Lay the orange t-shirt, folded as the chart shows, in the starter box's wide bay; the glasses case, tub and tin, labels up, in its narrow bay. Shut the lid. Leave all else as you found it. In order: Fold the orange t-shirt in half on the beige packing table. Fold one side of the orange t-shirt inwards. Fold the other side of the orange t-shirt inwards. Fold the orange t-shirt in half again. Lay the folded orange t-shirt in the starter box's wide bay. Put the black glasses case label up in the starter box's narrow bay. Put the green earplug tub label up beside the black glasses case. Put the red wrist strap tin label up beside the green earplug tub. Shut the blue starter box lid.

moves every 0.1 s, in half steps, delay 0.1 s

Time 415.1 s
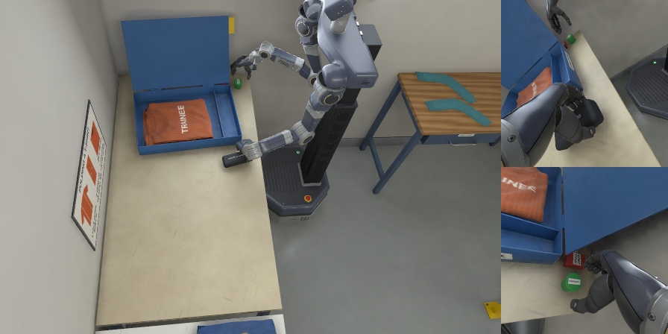C558 R521895645500600500405500531072t515504624i521591625m504590625r487591622l472592608e619865621 L532905519500600501521501402052t514484624i520416626m504416625r488417621l473421609e595870532

L502520500
L502518500
L502516500
L502512500
hold
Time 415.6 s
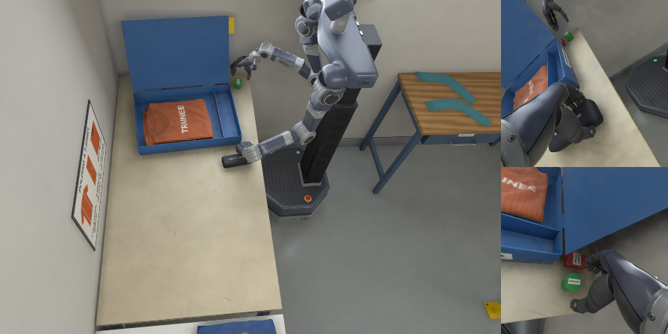C558 R521895645500600500405500531072t515504624i521591625m504590625r487591622l472592608e619865621 L532911519499600500521500402052t514484624i520416626m504417625r488417621l473421609e596870532

Lt502477495i500514498m500506499r500504500l499500500
Lt501492499i500505500m500502500r500501500
Lt500501500i500499500m500499500r500499500l500499500
Lt500502500i500498500m500498500r500498500l500498500
Lt500503500i500497500m500497500r500496500l500496500
Li500497500m500497500r500496500
Lt500507500i500494500m500494500r500495500l500493500
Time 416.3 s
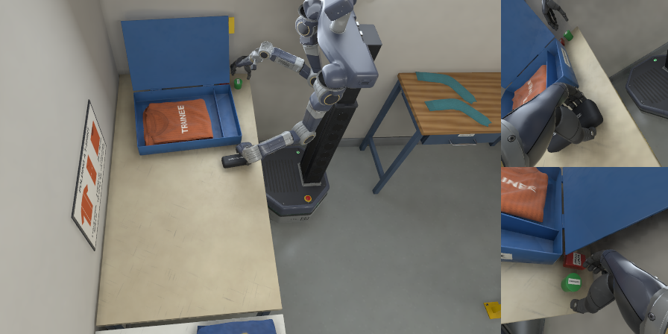C558 R521895645500600500405500531072t515504624i521591625m504590625r487591622l472592608e619865621 L532911519500600500521500402058t514487624i520414626m504414625r488415621l473418609e596870532

Lt500508500i500497500m500497500r500498500l500494500
Lt501506500i501500500m500501500l500497501
Lt501502500i500503500r500501500
Lt501503500i500499500m500499500r500498500l500497499
hold
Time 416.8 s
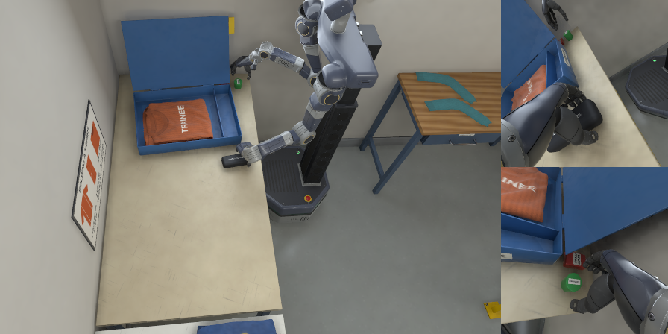C558 R521895645500600500405500531072t515504624i521591625m504590625r487591622l472592608e619865621 L532911519500600500521500402068t515495624i521411626m504412625r487411621l473411609e596870532

Lt500503500i500497500m500496500r500496500l499496499
Lr500498500
hold
hold
L496500499
L490500499
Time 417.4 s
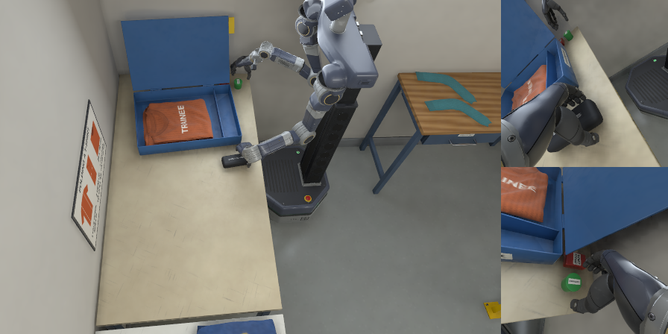C558 R521895645500600500405500531072t515504624i521591625m504590625r487591622l472592608e619865621 L531911519500600500521500402075t515498624i521408626m503408625r487408621l472407608e596870532

L484498496
L478498495
L474498495
L472498494
L474500495
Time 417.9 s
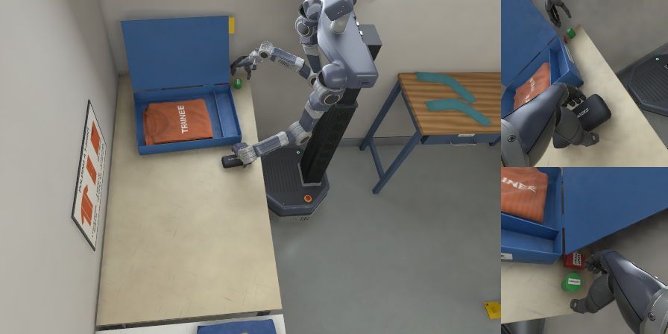C558 R521895645500600500405500531072t515504624i521591625m504590625r487591622l472592608e619865621 L526911518500600501521501402075t515498624i521408626m503408625r487408621l472407608e591869531

L476500495
L480498497
L488498498
L494498499
hold
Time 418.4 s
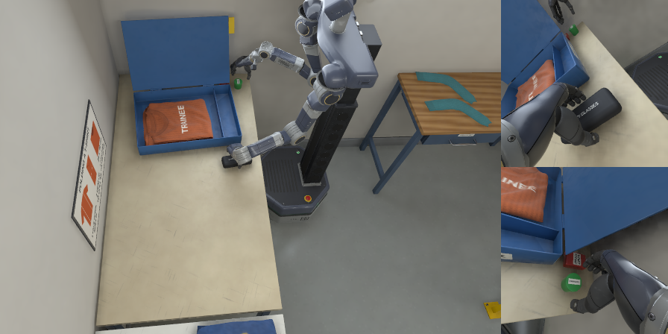C558 R521895645500600500405500531072t515504624i521591625m504590625r487591622l472592608e619865621 L520911517500600501521500402075t515498624i521408626m503408625r487408621l472407608e585867529

hold
hold
L498500500500498500500t500498500i500499500m501501500r500502500l500501501
L494500499500496500500t500492500i500502500m501502500r500504500l500504501
L496500499500496500500t500496500i500503500m500505500
Ll500501500
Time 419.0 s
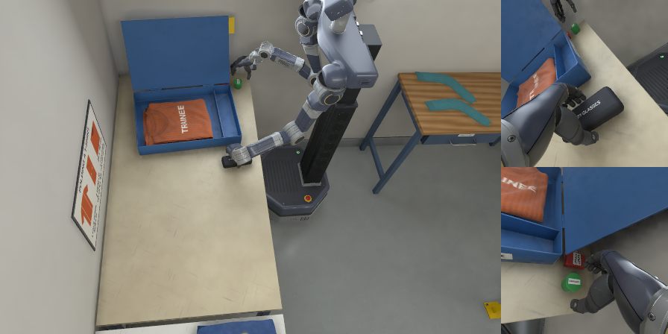C558 R521895645500600500405500531072t515504624i521591625m504590625r487591622l472592608e619864621 L519912516500600501523500403069t515493625i521409626m504409625r487411621l473411609e585867529

Li500503500
Lt500492500r500503500l499499499
Lt500498500m500503500
Lt500501500i500499500m500501500
Lt500492500i500505500m500504500
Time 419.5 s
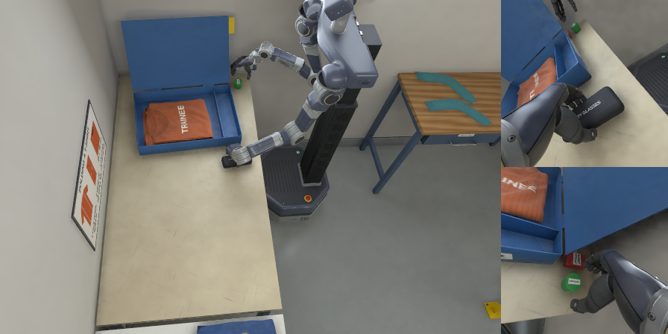C558 R521895645500600500405500531072t515504624i521591625m504590625r487591622l472592608e619865621 L519912516500600501523500403061t515489625i521413626m504414625r488414621l473416611e585867529

Lt500498500i500502500r500503500
Li500503500m500503500l499498499
Lt500503500i500503500m501500500r500505500l499498499
Lr500504500l499498498
Li500504500m500499500
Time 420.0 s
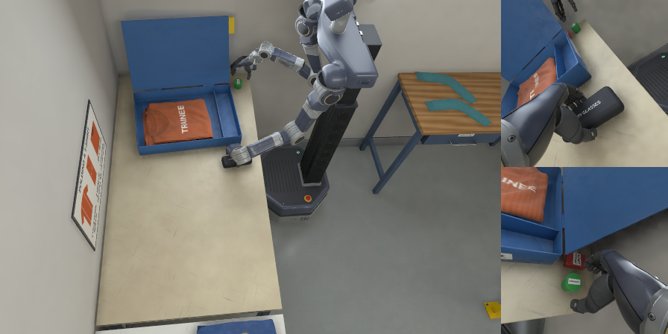C558 R521895645500600500405500531072t515504624i521591625m504590625r487591622l472592608e619865621 L519912516500600501523500403058t515489625i521417626m504417625r488418621l473417611e585867529

Lt500499500i500500499m499500500r500503500l500499498
Lt500487499i500505500m500504500l500504499
Lt501475496i500511499m500507499r500503500
Lt502468493i500516498m500509498r500504500
Lr500505499
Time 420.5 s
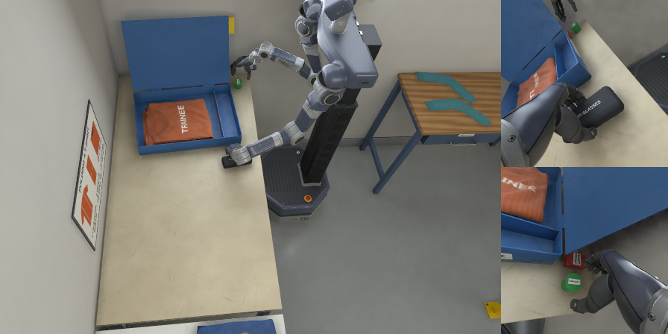C558 R521895645500600500405500531072t515504624i521591625m504590625r487591622l472592608e619865621 L519912516500600501523500403053t516486625i521418626m504418625r487420622l473420609e585867529

Lt501468493i500520497m500510499r501506499l500503500
hold
Lt501468492
Lm500509498l500503501
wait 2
Ll500501500
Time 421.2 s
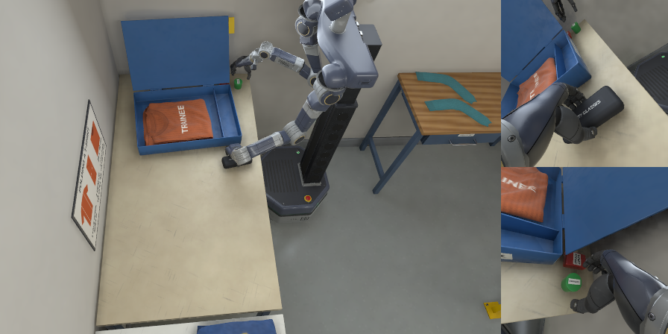C558 R521895645500600500405500531072t515504624i521591625m504590625r487591622l472592608e619865621 L519912516500600501523500403052t516486625i521419626m504420625r488421621l473422609e585867529

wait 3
L502494500t499468492
L502488500
L502482502
L502480502
L500476500e491498507
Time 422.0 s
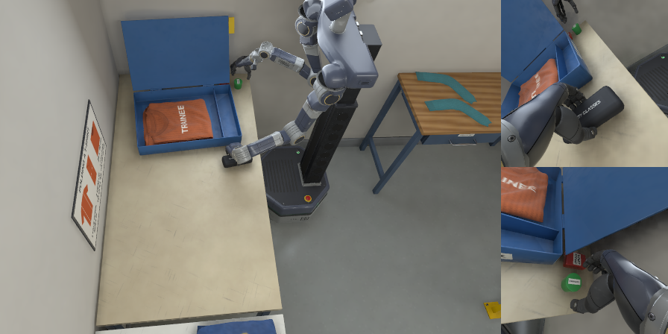C558 R521895645500600500405500531072t515504624i521591625m504590625r487591622l472592608e619865621 L519909517500600501523500403052t516486625i521419626m504420625r488421621l473422609e584867529

L500472500
L502472500
L502474500
L502476500
L502476500
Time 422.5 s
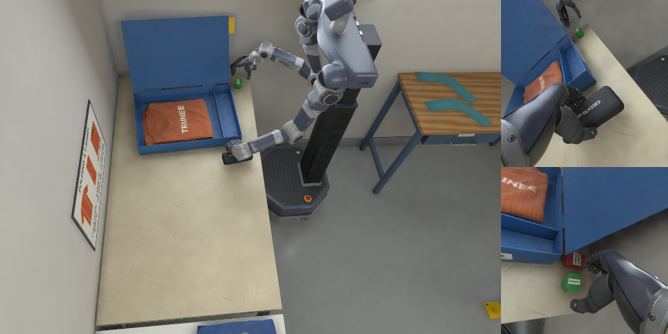C558 R521895645500600500405500531072t515504624i521591625m504590625r487591622l472592608e619865621 L519903516500600500523500403052t516487625i521419626m504420625r488421621l473422609e583867530

L502482500
L502488502
L502492502t498467492m501509498l501501500
hold
hold
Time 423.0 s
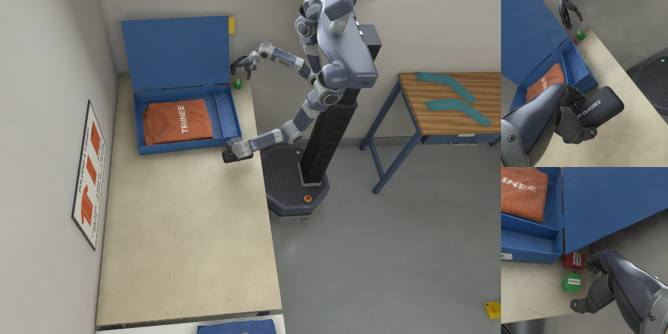C558 R521895645500600500405500531072t515504624i521591625m504590625r487591622l472592608e619865621 L519899517500600500523500403052t515487625i521419626m504420625r488421621l473421609e582866530

hold
L502490502500494500500
L501480506500490500500
L501470510500484500500
L500464514500478500500
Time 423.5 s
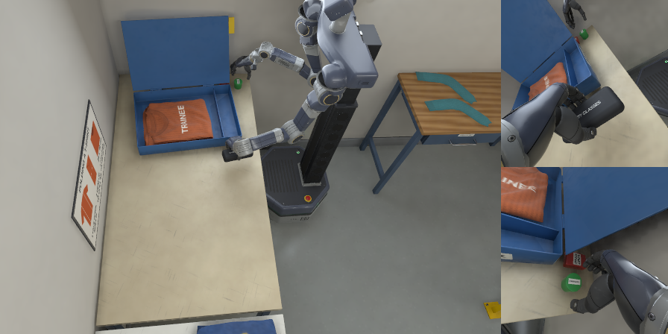C558 R521895645500600500405500531072t515504624i521591625m504590625r487591622l472592608e619865621 L519896517500600500528500404052t515487625i521419626m504420625r488420621l473421609e582867530

L498466518500474500500
L497472520500472500500
L497480522500472500500
L497486522500472500500
L497488524500472500500
